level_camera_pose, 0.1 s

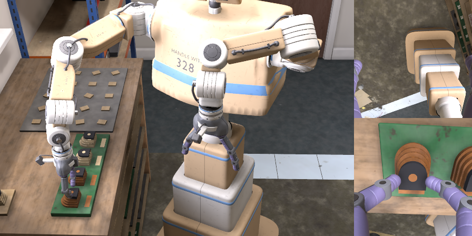R -377 1146 1126, 0 100 0, 5 0 100, 31, tips 0 -24 146, 0 23 147. L 60 899 985, 0 100 0, -89 0 46, 126, tips 0 75 146, 0 -74 147. Base. Camera 2022, -2 61 79, 100 3 0
R406786531500600500505500600031t500500500i500500500 L515725496500600500411500546126t500500500i500500500 B500500500

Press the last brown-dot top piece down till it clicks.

R406786531500600500505500600020t500505500i500494500
